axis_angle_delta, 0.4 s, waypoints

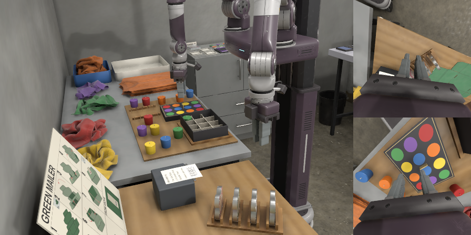R 369 -123 92, 0 0 -100, 44 90 0, 42. L 314 543 159, 0 1 -100, -20 98 1, 16. Base. Camera 746 1337 634, -21 -89 -40, -96 26 -8

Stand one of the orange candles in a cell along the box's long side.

right position: -1.5 -11.2 -1.1; rotation: 0.01 0.05 1.00 10.4
left position: 0.0 0.0 0.0
base: 0.0 0.0 0.0
